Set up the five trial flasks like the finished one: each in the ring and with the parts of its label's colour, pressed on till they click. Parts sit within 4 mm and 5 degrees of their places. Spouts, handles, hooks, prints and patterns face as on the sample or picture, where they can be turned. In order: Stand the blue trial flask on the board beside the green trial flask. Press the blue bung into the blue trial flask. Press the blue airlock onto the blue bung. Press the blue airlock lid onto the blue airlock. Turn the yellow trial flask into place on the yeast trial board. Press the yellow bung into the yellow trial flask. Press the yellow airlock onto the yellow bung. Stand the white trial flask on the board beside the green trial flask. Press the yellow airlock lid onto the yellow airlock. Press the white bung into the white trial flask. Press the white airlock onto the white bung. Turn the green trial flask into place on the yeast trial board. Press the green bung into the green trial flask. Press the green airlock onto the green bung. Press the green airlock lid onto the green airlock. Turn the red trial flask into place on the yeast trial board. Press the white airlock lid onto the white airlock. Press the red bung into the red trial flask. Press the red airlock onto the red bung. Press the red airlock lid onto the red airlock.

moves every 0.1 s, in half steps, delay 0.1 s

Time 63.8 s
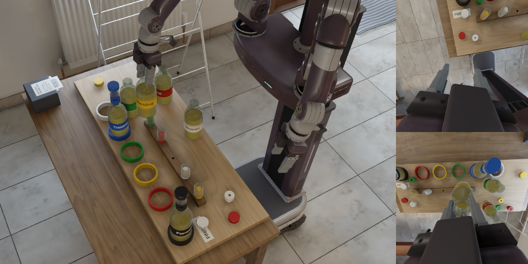C550 R463777540487598487434501575037e516682583 L572784467480598498482499598060e596670507

R504520400499462502500
R501528398499462502500
R500534400497464501500
R500550407497466501500
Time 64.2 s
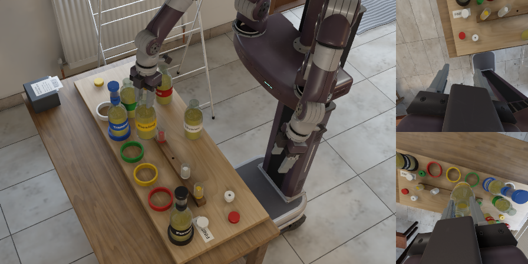C550 R464783518491598485415500553037e512692570 L572784467480598498482499598060e597670507

R499564420499470502500
R499576443499474502500
R503580464497478501500
R502558485497484501500
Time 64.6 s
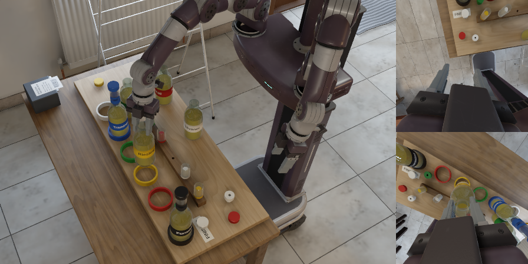C550 R464798500495598483405501533037e508711558 L572784467480598498482499598060e597670507

R501532498500490500500
R501510503500494500500
R503500502
R502496501
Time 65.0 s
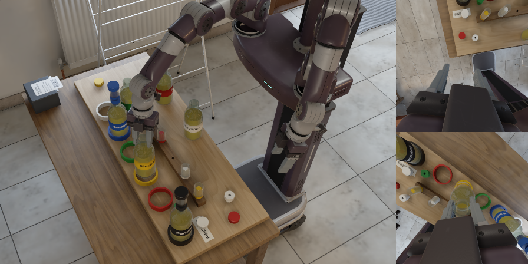C550 R464808498497598482403501524037e506719556 L572784467480598498482499598060e597670507

hold
hold
hold
hold
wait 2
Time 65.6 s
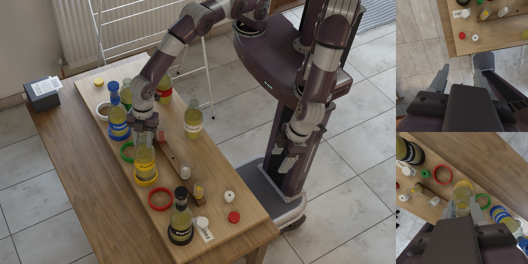C550 R464808498496598482403501524037e506719556 L572784467480598498482499598060e597670507

R501492505
R500492507
hold
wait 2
R501504503502500501500
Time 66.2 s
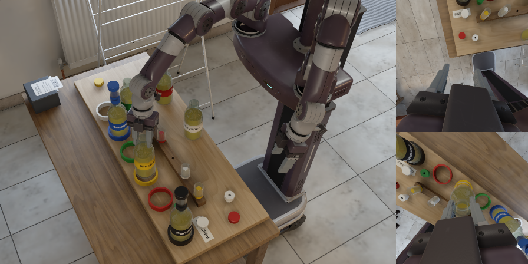C550 R464808498496598482403501524037e506719556 L572784467480598498482499598060e597670507

R500516504503502502500
R500526504
R501530503
R502524504501500498500
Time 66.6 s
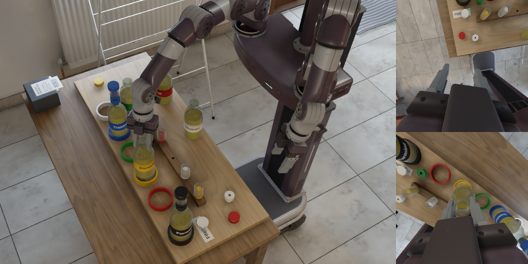C550 R464813498495599484403500525037e506722555 L572784467480598498482499598060e597670507

R501518505
R501506503
hold
R502494504
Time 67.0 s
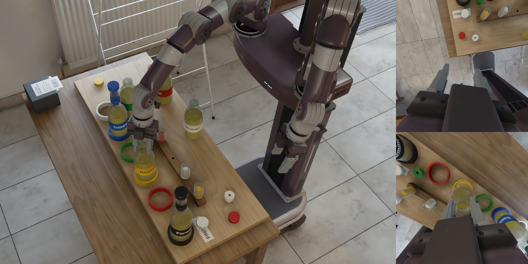C550 R464818498496599484403500525037e505727554 L572784467480598498482499598060e597670507

hold
hold
hold
R501498503500500500523
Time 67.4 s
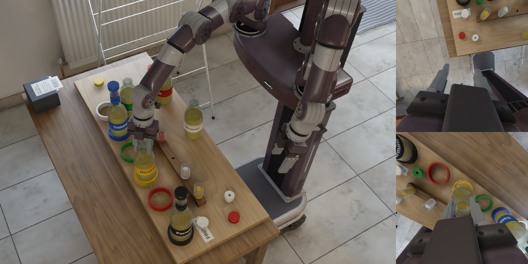C550 R464818498496599484403500525037e505727554 L572784467480598498482499598060e597670507

hold
hold
hold
hold
hold
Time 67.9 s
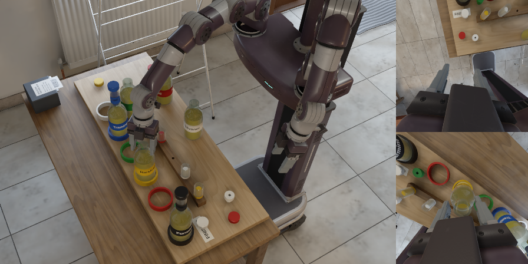C550 R464818498496599484403500525060e505727554 L572784467480598498482499598060e597670507

hold
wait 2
R502486504
R502470508
R506450525500496500500
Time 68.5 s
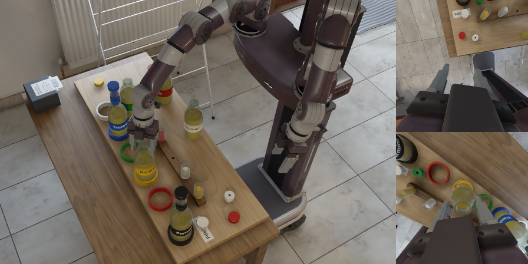C550 R464817498496599484403500525060e505726554 L572784467480598498482499598060e597670507

R513438548500494500500
R519444572500492500500e508404537 Le498502499
R524458592500492500500
R527474603
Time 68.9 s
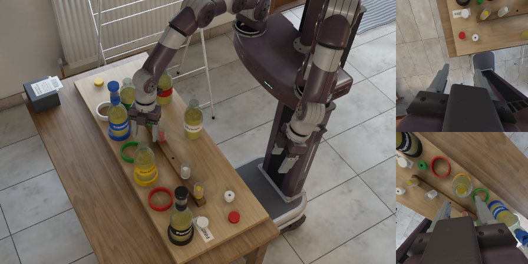C550 R466806507496599484402499521060e507710560 L572784467480598498482498598060e597670507

R525486606501498498500
R522490607
R518490609501500498500
R513490610500502500500
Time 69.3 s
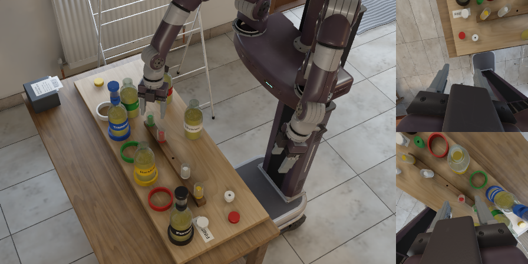C550 R471802529496598483402499519060e509695571 L572784467480598498482499598060e596670507

R508492610500506500500
R501492610501510498500
R495492609503510499500
R490492609503512499500
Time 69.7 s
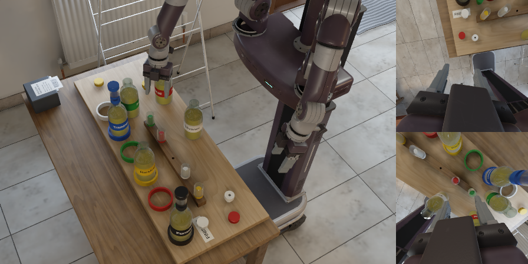C550 R472800552496598482403500523060e509688585 L572784467480598498482499598060e596670506

R486492608500516500500
R480492607500516500500
R474492606503518499500
R469492605503518499500
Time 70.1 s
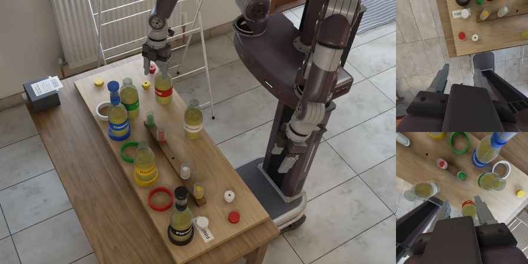C550 R468799575494598483406500533060e508684598 L572784467480598498482499598060e596670506

R463494604502518501500
R462508598502516501500
R460526593502514501500
R466554580502510501500
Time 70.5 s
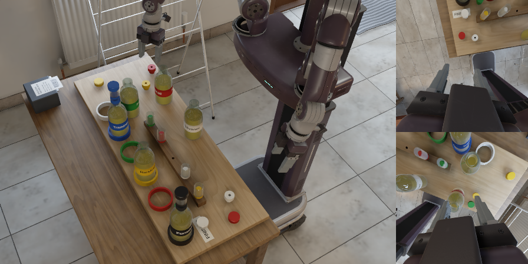C550 R460798596492598484410500545060e505685609 L572784467480598498482499598060e596670506

R474578562
R482594545502498501500
R488598532502494501500
R491602523501490503500
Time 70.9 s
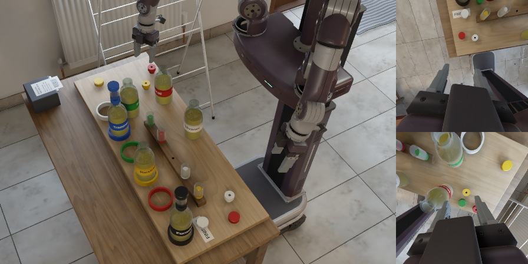C550 R454814610492598484412500547060e495698617 L572784468480598498482499598060e596670506

R496604514499488502500
R499596509499488502500
R500584507501488503500
R501560503e479554504 Le500502500
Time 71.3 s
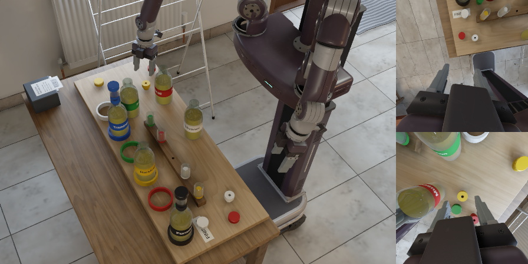C550 R452836613493598483408501540060e487717621 L572784468480598498482499598060e596670506

R502538501502498501500
R502520501
R502508501
hold
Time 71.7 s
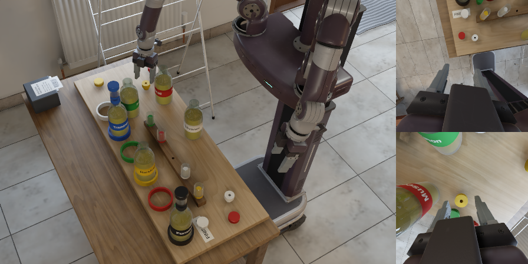C550 R452846614493598484407500537060e484725621 L572784468480598498482499598060e597670507

hold
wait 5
R503498499
hold
hold
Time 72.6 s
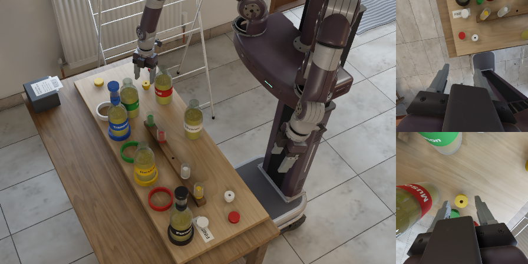C550 R452846614493598484407500537060e484725621 L572784468480598498482499598060e596670507

R503498499
hold
R503500499
R503512499500498500500
R504524500
R504526500
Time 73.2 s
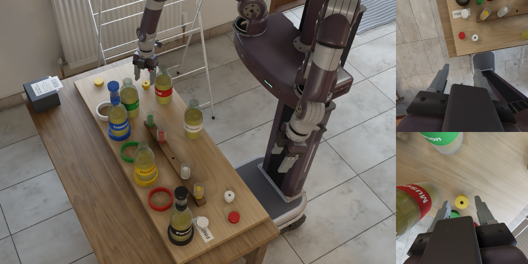C550 R453848613493598484407500536060e484726621 L572784467480598498482499598060e596670507

R503522499
R503516499
hold
R503500502
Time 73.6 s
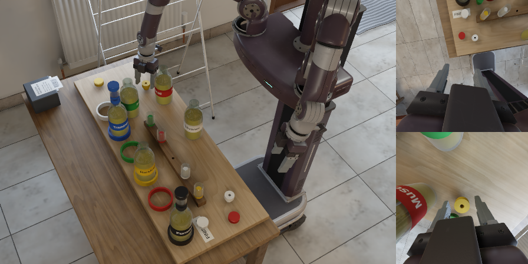C550 R453853613493598484407500536060e483731621 L572784468480598498482499598060e596670507

hold
hold
R501498498500500500460
R501498498500500500460
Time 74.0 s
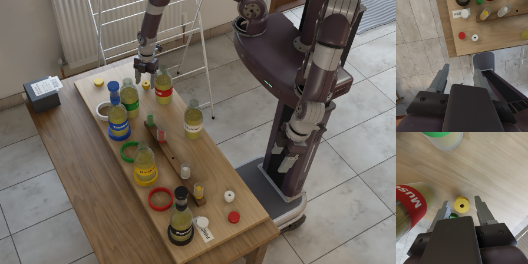C550 R453853614493598484407500536060e483732621 L572784468480598498482499598060e596670507

R503498499500500500460
R502498501500500500465
hold
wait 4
R503484499
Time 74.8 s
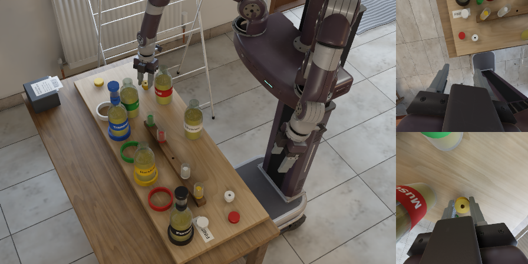C550 R453853613494598484407500536035e483732621 L572784468480598498482499598060e596670507

R503466499499504502500
R503442495500510500500
R503420488500514500500
R506406475498516499500
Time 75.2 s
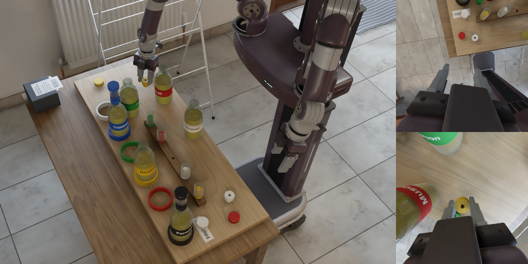C550 R453846613492598484408499540035e485725620 L572784468480598498482499598060e597670507

R507404462498516499500
R507408446499512497500
R507416434499506497500
R507426423
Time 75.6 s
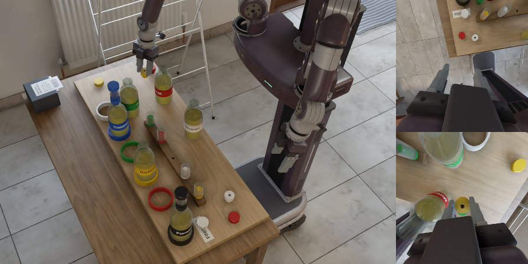C550 R454826605491598485413499550035e490707614 L572784468480598498482499598060e596670507

R508434414500500500500
R512444407
R512452402
R512460400498498499500
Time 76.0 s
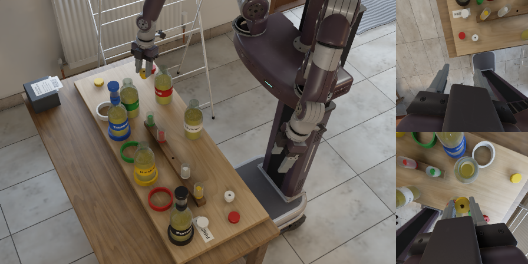C550 R455812587491598485414499551035e496695602 L572784467480598498482499598060e596670507

R510468399
R509474396497498501500
R510476394
R510480394
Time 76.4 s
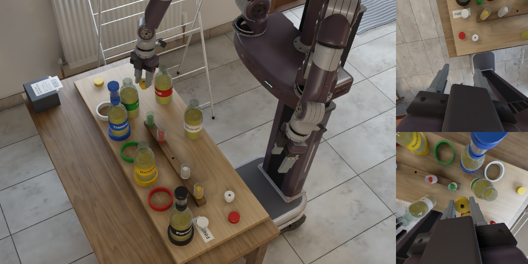C550 R458805564491598485413500550035e501692590 L572784467480598498482499598060e596670507

R510484394
R510484394498502499500
R511486392
R511486392500504500500
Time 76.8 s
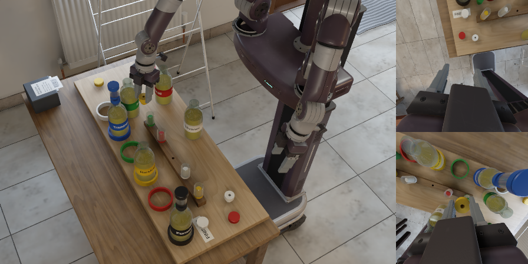C550 R460802541491598484414500550035e504694578 L572784467480598498482499598060e597670507

R510488394499506502500
R510490394497506501500
R510494394497508501500
R509498400497508501500
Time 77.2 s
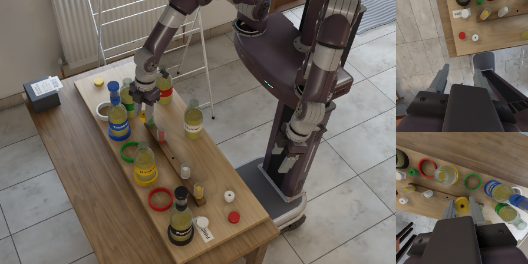C550 R463799518491598485416500554035e507700566 L572784467480598498482499598060e597670507

R509504412497508501500
R506510443499506502500
R503514472499504502500
R501510491
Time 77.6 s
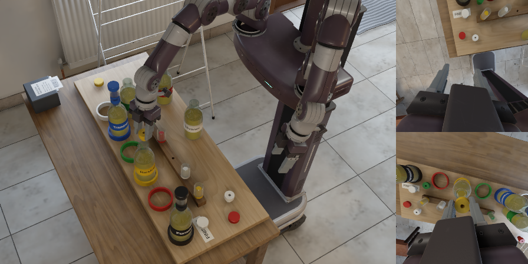C550 R465800500490598485419500558035e509710556 L572784467480598498482499598060e597670507

R501504498
hold
hold
hold
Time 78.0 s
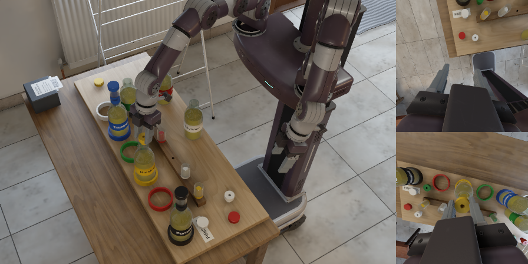C550 R465802498489598485419500559035e509713555 L572784467480598498482499598060e597670507

hold
R501498503
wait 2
R501498503
hold
R500498504
hold
R500498504
hold
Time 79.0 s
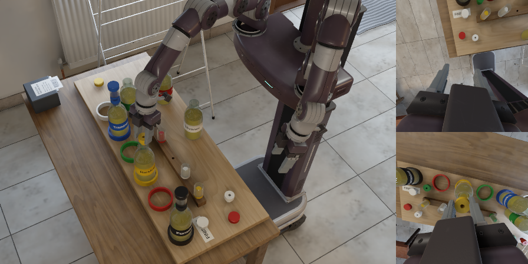C550 R464802498489598485419500559035e509713555 L572784467480598498482499598060e597670507

hold
R498506503
R495514504
R495520504499502497500
R498520503
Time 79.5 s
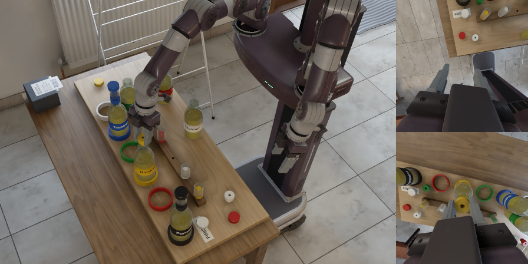C550 R464804498489598485419500559035e508714555 L572784467480598498482499598060e597670507

R501516503
R502512504499500502500
R502506504
hold
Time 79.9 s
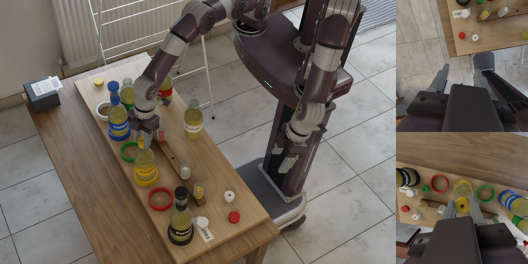C550 R463808498490598485420501560035e507717555 L572784467480598498482499598060e597670507

hold
R501506503
R501516503
R501520503
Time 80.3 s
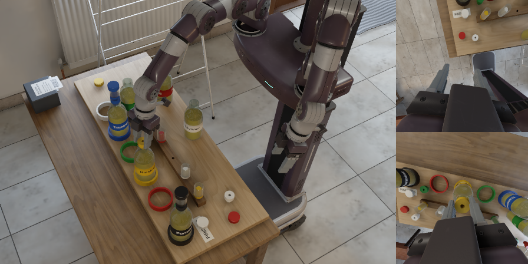C550 R463809498490598485420501559035e507718554 L572784467480598498482499598060e597670507

R501522503
R501530503
R501536503
R500538504
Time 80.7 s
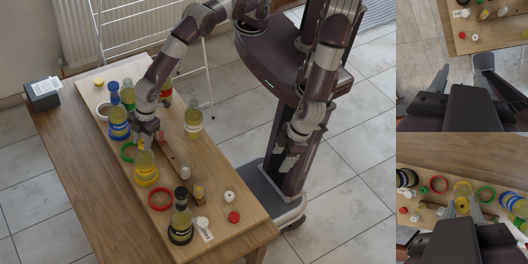C550 R463810498489598484420501560035e507720554 L573784468480598498482499598060e596670507

hold
hold
hold
R501518505
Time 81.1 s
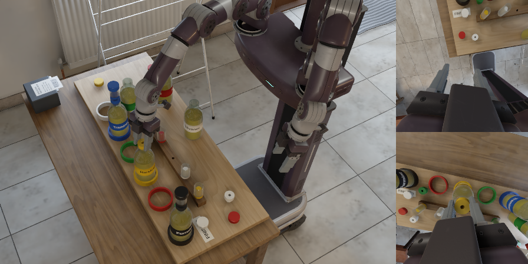C550 R463811498488598484420500560035e507720554 L573784468480598498482499598060e596670506

R501506505
R501502505
R501498505502500497525
hold
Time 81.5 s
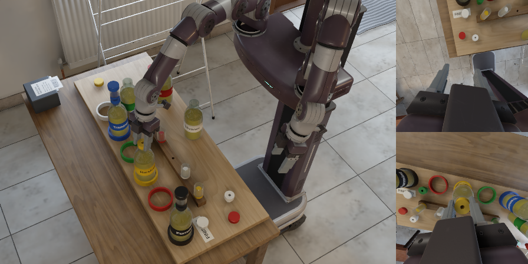C550 R463811498489598484420501560035e507719554 L572784467480598498482499598060e596671507

hold
hold
hold
hold
R501486503
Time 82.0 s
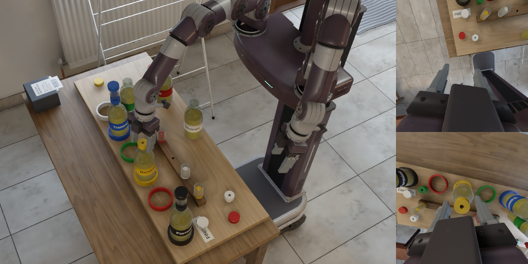C550 R463811499490598485420501560060e507719554 L572784467480598498482499598060e597670507

R503472502499498502500
R516456505
R532452510497500501500
R556472513497498501500
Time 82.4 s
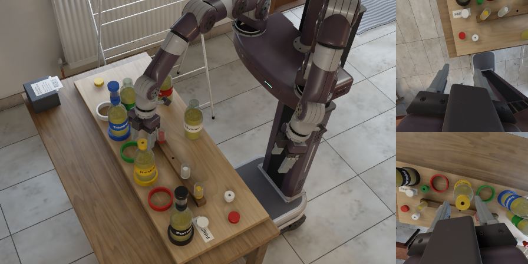C550 R465806499489598484419501559060e508714555 L572784467480598498482499598060e597670507

R578504514497494501500
R589528512497490501500
R590540505497488501500
R585546491499488502500
